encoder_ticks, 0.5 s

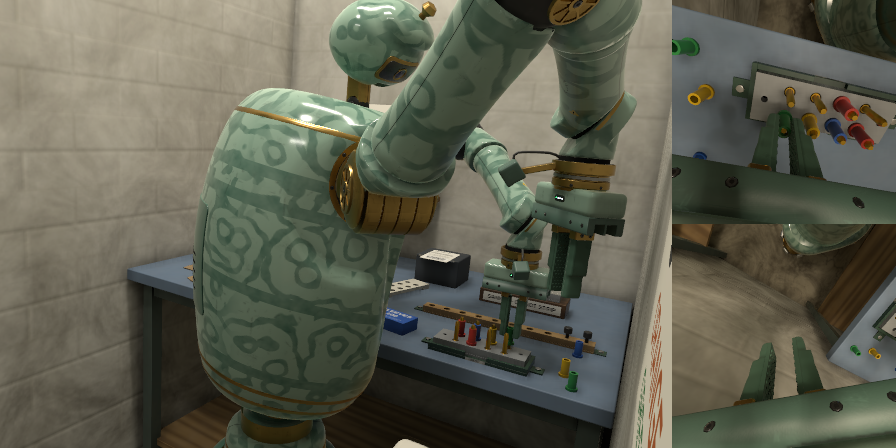R joints 12 128 14 142 149 -81 72, 314 -288 1030, -1 0 -100, -1 100 0, 19. L joints 116 5 -116 103 120 -74 161, 416 -17 860, 0 0 -100, -74 67 0, 12. Torso joints 252. Base. Camera -96 -852 1203, 20 96 -18, 98 -19 7
2179,3509,2206,3662,3738,1128,2870,19,3365,2103,725,3220,3416,1203,3879,12,252,0,0,2048

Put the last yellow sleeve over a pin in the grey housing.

2179,3509,2206,3662,3738,1128,2870,19,3372,2104,728,3221,3426,1200,3877,27,252,0,0,2048
